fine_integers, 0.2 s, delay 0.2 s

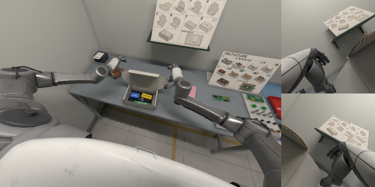R 709 -31 1010, 56 23 -80, 79 14 60, 75, tips 11 5 134, 25 96 135, 6 96 135, -12 97 132. L 692 336 1011, 58 -17 -79, -80 6 -60, 75, tips 11 -6 134, 25 -97 135, 6 -97 135, -11 -97 132. Base. Head 16 55. Camera 126 22 1542, 55 16 -82, 28 -96 0
70887,-3123,101025,16962,21190,7981,7480,1117,541,13412,2508,9642,13529,618,9640,13539,-1160,9700,13169,69155,33623,101139,-17862,20119,-7717,7528,1121,-550,13388,2470,-9681,13513,615,-9717,13502,-1110,-9734,13159,0,0,0,2876,9594

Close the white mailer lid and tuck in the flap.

66889,-1603,101230,17207,21687,8061,7491,1108,594,13407,2507,9657,13528,617,9654,13541,-1159,9714,13169,65335,31615,101303,-18047,20652,-7803,7524,1151,-579,13413,2470,-9691,13513,615,-9726,13504,-1105,-9729,13082,-3,2,1,2871,9594
